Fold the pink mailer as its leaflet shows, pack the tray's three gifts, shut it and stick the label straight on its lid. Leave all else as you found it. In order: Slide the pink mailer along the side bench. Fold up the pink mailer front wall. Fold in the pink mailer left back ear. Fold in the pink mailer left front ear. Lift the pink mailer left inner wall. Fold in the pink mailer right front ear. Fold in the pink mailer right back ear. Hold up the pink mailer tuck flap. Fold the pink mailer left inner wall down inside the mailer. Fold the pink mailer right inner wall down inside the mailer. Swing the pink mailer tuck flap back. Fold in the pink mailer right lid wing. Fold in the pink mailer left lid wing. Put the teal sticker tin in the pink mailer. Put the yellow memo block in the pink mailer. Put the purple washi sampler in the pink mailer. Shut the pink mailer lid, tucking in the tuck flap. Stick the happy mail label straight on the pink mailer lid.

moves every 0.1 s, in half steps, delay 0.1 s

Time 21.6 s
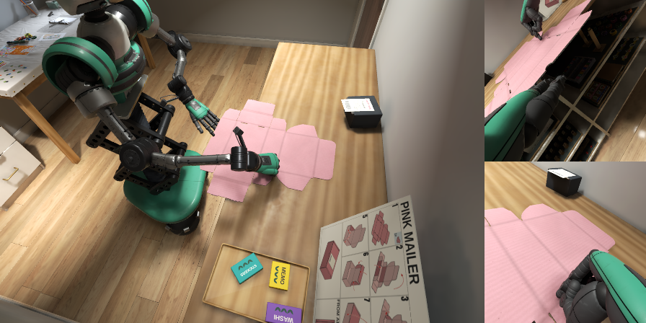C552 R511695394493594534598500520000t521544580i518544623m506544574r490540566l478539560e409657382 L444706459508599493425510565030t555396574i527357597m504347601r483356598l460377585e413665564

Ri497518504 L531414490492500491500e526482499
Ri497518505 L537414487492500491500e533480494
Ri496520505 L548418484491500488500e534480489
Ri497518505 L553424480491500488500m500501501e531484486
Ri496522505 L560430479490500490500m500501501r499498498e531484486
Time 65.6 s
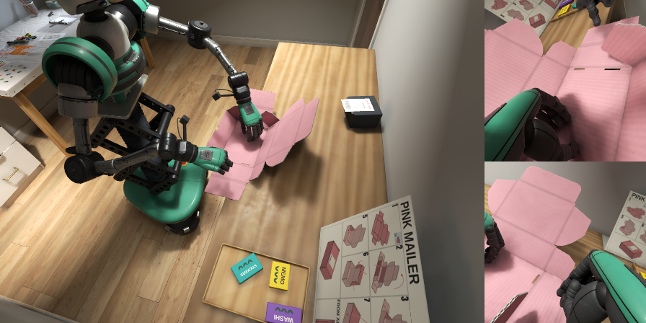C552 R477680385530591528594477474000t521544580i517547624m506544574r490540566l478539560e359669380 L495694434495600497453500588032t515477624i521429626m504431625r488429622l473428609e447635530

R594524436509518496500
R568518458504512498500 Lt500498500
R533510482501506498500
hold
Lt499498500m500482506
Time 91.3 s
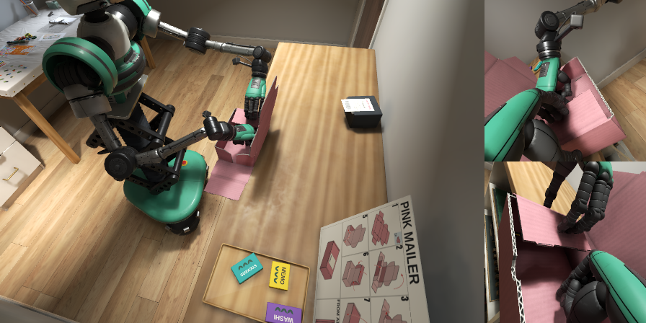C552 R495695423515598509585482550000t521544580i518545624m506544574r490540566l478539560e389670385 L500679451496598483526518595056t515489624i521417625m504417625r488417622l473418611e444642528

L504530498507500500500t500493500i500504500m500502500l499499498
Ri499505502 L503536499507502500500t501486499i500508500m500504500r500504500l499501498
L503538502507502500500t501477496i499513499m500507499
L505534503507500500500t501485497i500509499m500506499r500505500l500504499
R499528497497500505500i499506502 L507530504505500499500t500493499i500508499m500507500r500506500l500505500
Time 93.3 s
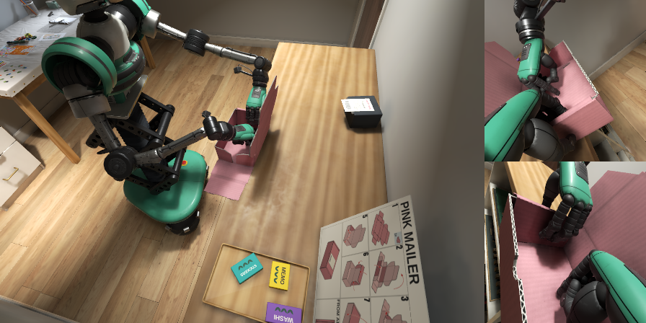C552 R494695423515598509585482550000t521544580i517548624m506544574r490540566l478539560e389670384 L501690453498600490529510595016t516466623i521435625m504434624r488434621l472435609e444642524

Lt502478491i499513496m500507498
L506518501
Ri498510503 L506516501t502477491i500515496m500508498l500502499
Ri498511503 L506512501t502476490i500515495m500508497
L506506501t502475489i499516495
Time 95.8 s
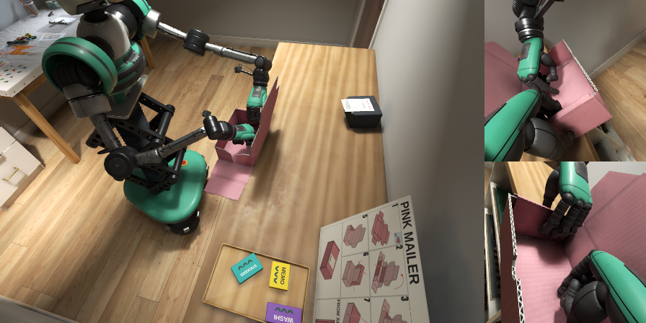C552 R494695423515599508585483550000t521544580i517549624m506544574r490540566l478539560e390670384 L501690454498600491529509595004t516461623i521443624m504442624r488440620l473438609e444641524

R505516496499498502500i499502501 L504504493502496501500e502494501
R507516492499496502500i499501501e506500506 L506504490500494500500e502494501
R512516486500492504500i500500501 L506504485500490500500
R517516482500488504500i499504501 L507504483499488502500
R517516482499490502500i499502501 L507504483499488502500
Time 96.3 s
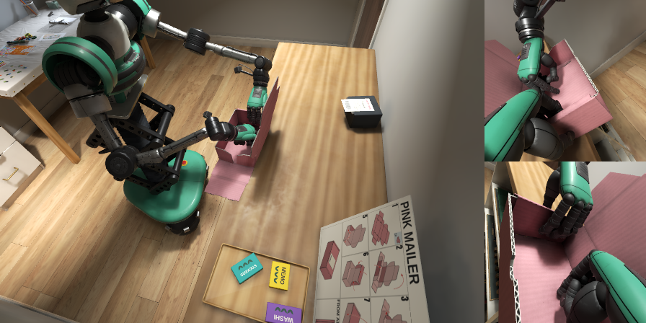C552 R496695422514599509583483554000t521544580i518545623m506544574r490540566l478539560e392669385 L502689453498600492525509596004t516461623i521443624m504441625r488439620l472438609e444641525

R515516486499492502500i500501500 L508504486500490500500
R508516491i499503501
R504516493i500501501
Ri499502501
Ri500501501
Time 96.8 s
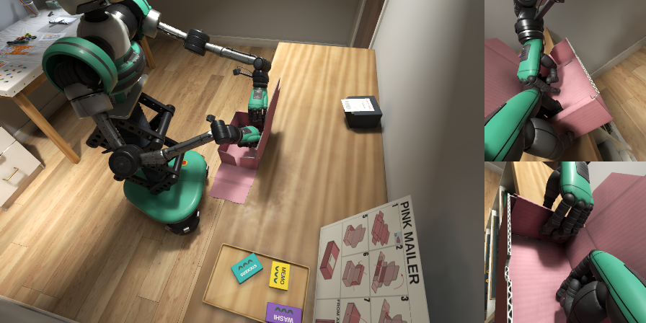C552 R499695420513599510580483558000t521544580i518542622m506544574r490540566l478539560e394668384 L502689451498600491521509597004t516461623i521443624m504441625r488439620l472437609e444641525

Ri500501500
R500516496 Lt501483493i500508497m500505497r500501500
R498516499 Lt500498500i500501500m500501500r500501500l500501500
R497516501 L504490498500500500500t500501500i500499500m500499500r500499500l500499500
Ri499500500 L506458497502504501500t500501500i500498500m500498500r500498500l500498500
L510430503502506501500t500501499i500498500m500498500r500497500l500497500
R497516498i500499500 L509420517504506500500t500501500i500498500m500497500r500497500l500496500
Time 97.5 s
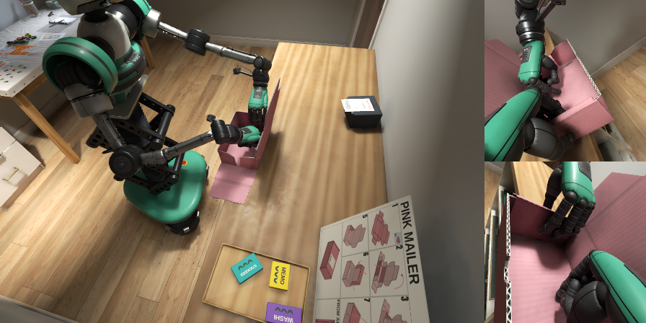C552 R499695420513599510580483557000t521544580i518541621m506544574r490540566l478539560e394668384 L503687451498600492522509597009t516464624i521441625m504440625r487438621l473436609e445640524

L504446525507502500500t500506500i500494500m500496500r500495500l500496500
L502482520t500507501i500495500m500497500
L502508508t500506501r500498501
L502512501t500504501i500499500r500501501
hold
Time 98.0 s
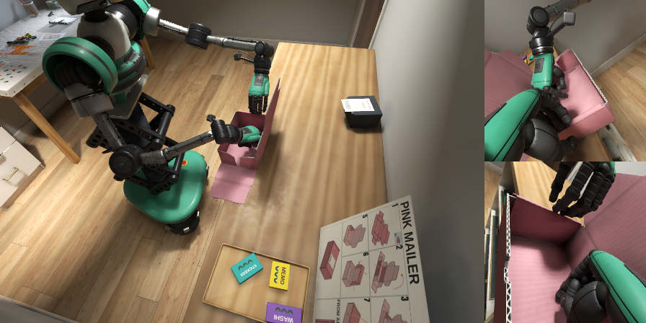C552 R499695420513599510580483557000t521544580i518541622m506544574r490540566l478539560e394668384 L504676454498600495524506597020t515470624i521434625m504435625r487432621l473432609e446636527

hold
L502510501
L502516501i500500501m501498501
Ri500501500 L502522501
L502528501i500499501m501497502
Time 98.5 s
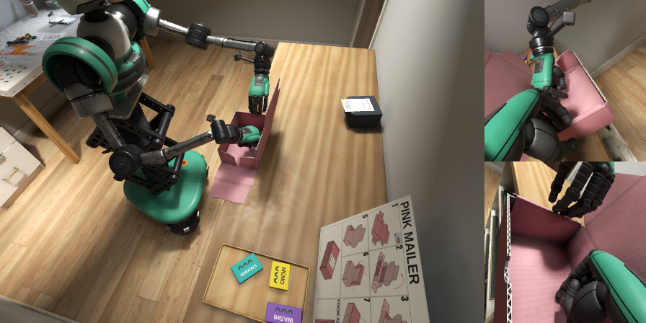C552 R499695420513599510580483557000t521544580i518541622m506544574r490540566l478539560e394668384 L504676454499600494524506597022t515472624i521435625m504436624r487434622l473431609e446636527

L502532501
L503536502m500496502
Ri500499500 L502538504i500497501m500495503
L502538504m499494503
Ri500497499 Li500496502m499493504
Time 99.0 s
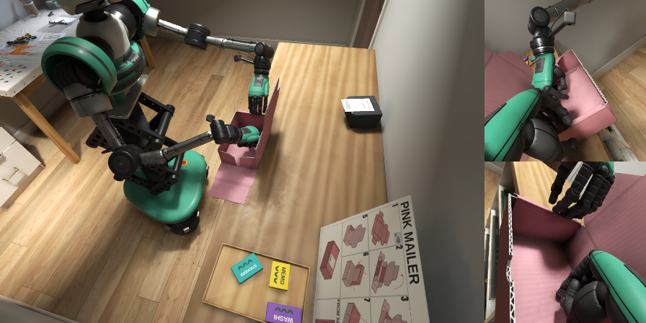C552 R498695420514599510580483557000t521544580i518543622m506544574r490540566l478539560e394668384 L503677454499600493524508597020t515472624i521437625m505437624r487434622l473431609e446636526

Li500495502m499492504
L504538505
Li500494501m499491505
L504538505506500501500m499491505
L504536505i500494501m499490505
R500510500i500498499 L504532505i500493502m499490506
R501502498 L502526504m499489506
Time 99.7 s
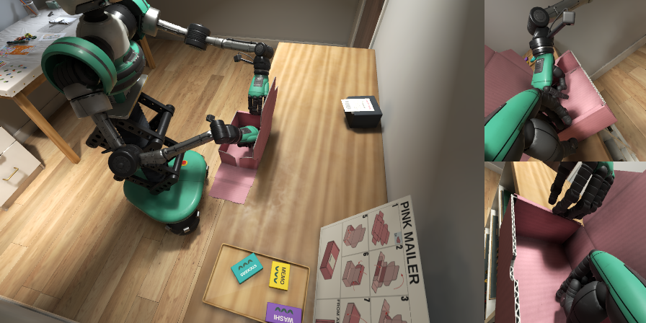C552 R498695420514599510580483557000t521544580i518542622m506544574r490540566l478539560e394668384 L503677454499600492525508597021t515472625i521436625m504436623r487434622l473431609e446637526

R501486498 L502514504
R503468495499502502500 L501502503506498501500t500497500i500502500m500494505r500503500l500502500
R493444484500510500500i499504502 L498492499502490501500t500494500i500510499m500501502r500505500l500505500
R477432471500518500500i499506503 L492486493499482502500i500510499m500505500r500505500
R461424459500526500500i499506502 L488482489497474501500t500497499i500506498m500504498r500504500l500505500
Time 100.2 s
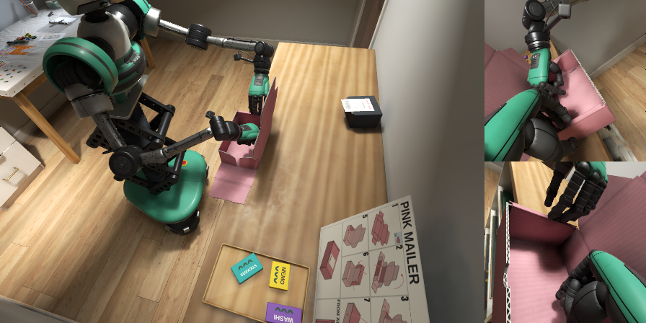C552 R497688418513599509583484554000t521544580i518543623m506544574r490540566l478539560e393666381 L504675454499600494521507598019t515468625i521436626m504434627r487437622l473435609e446638529

R453422453500528500500 L485480487496468500500t501490497i500507498m500506498
R445438443500528500500 L483482486493466500500t500499500i500501500m500502500l500501500
R438462435499526502500e440496472 L485484487493466500500t500497500i500502500m500501500
R431486428498522503500e425498478 L488486489495472501500t500494498i500504499m500502499
R427500426500518504500 L490490490496480500500t499502501i500499500m500501500
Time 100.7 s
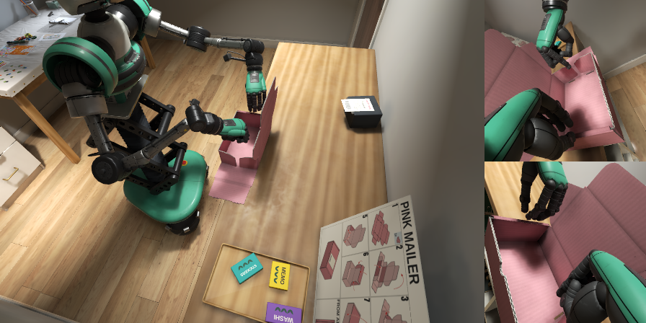C552 R486673406515599506592484536000t521544580i518546624m506544574r490540566l478539560e383664375 L500671451500599490497510599008t516463624i521441625m504440625r487440622l473438609e443643536

R425506422500518504500 L494494494497490501500t499504501
R423510421500518504500 Lm500499501
R423516426498516503500
R422526435499516502500e408508528
R420540447500514500500e404514546
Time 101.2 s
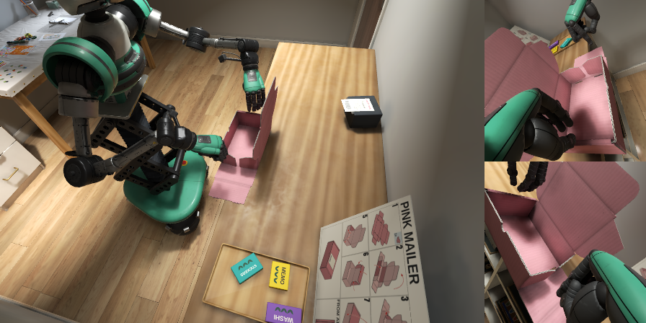C552 R466675386514599503597486520000t521544580i518546624m506544574r490540566l478539560e357664375 L499670449501599487488512598010t515466624i521441625m504441625r487440622l473438609e442645538

R419550456499512497500
R429548466499508497500
R447538476499506497500
R473520487
R490510494
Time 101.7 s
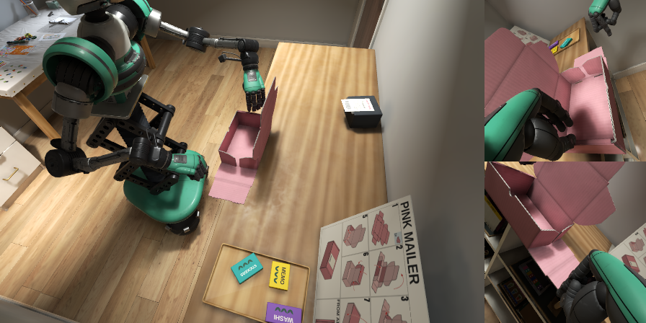C552 R450684377516599501598484512000t521544580i518546624m506544574r490540566l478539560e340665385 L499669450501599487488513598010t515466624i521441625m504440625r487440622l473438609e442645538

hold
hold
hold
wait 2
R498498503
hold
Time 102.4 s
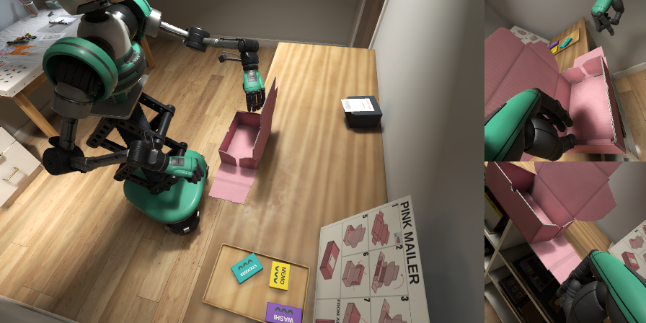C552 R448685376516599501598484512000t521544580i518546624m506544574r490540566l478539560e339665386 L499670449501599488488512598010t515466624i521441625m504440625r487440622l473438609e442645538

hold
hold
Rt500500501i499504501
Rt498498515i498523505m499502508r500500503
Rt496481536i496549502m498519530r499504521l500499512
Rt497451540i499572489m497557540r497538547l497514537
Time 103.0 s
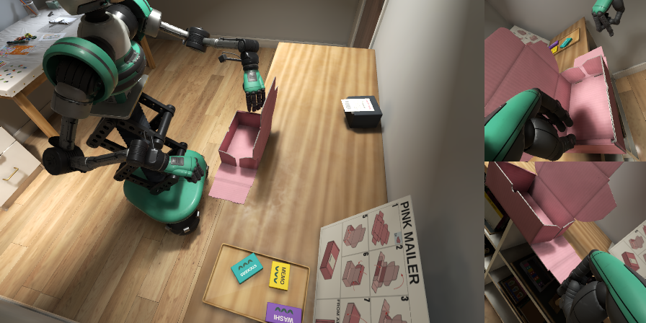C552 R448685377516599501598484512000t520544588i516556627m506544579r490540568l478539560e339665386 L499670449501599488488512598010t515466624i521441625m504440625r487440622l473438609e442645538

Rt495427516i503562482m498580525r496576540l493554543
Rt499436493i503538481m500565506r498579519l490584514
Rt500464486i503514490r501553496l493573489
Rt499486489i504507494m501513494l498538478
Rr501512494
